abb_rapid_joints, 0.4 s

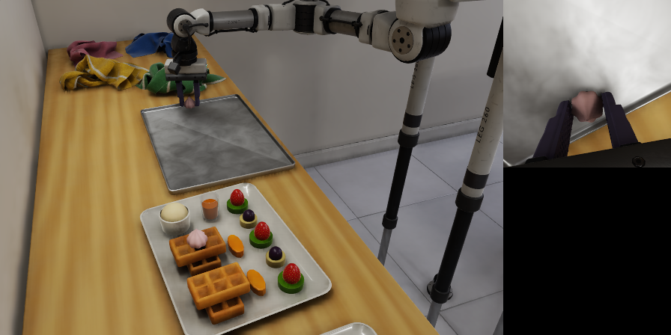R joints 69 85 -86 82 -96 94 -67, 759 -277 33, 0 -1 -100, 98 -18 0, 33. Torso joints 636. Base. Camera 799 929 583, -15 -82 -55, -98 19 -2
MoveAbsJ [68.9,85.0,-85.8,82.4,-95.8,93.7,-66.6], vmax, fine, tool0;
g_MoveTo 33.4;
Set_torso [635.6];
Set_base [0.0,0.0,0.0];

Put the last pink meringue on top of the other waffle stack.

MoveAbsJ [68.9,86.4,-84.7,82.4,-94.5,95.0,-66.5], vmax, fine, tool0;
g_MoveTo 33.2;
Set_base [-0.2,0.0,0.0];
